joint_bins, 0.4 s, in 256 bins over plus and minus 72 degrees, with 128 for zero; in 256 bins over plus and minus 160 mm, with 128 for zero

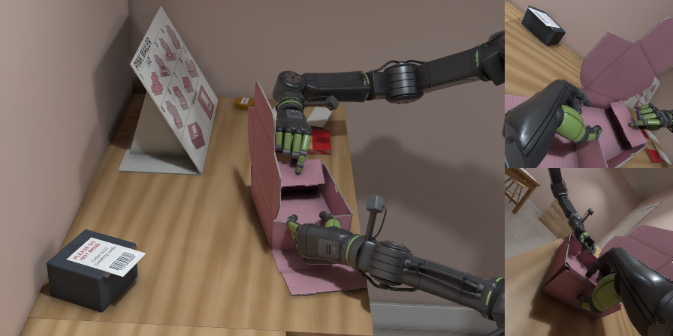R joints 50 39 -43 69 123 -75 -86, 531 -150 63, 11 54 -83, -7 84 54, 24, tips 15 16 124, 15 66 125, 6 43 70, -10 41 62, -21 40 57. L joints 42 47 -64 97 117 -5 27, 533 59 71, 5 -98 -18, -100 -6 5, 26, tips 16 -17 124, 15 -74 125, 6 -43 74, -10 -41 66, -22 -39 59. Torso joints 351. Base. Camera 747 1318 872, -7 -87 -48, -100 7 3

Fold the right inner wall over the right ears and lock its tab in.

123 124 133 117 144 123 116 13 128 132 128 128 127 128 128 128 126 128 128 127 128 128 127 127 128 129 128 128 128 127 87 128 128 128 128 126 128 128 128 128 128 128 128 128 128 128 129 128 128 128
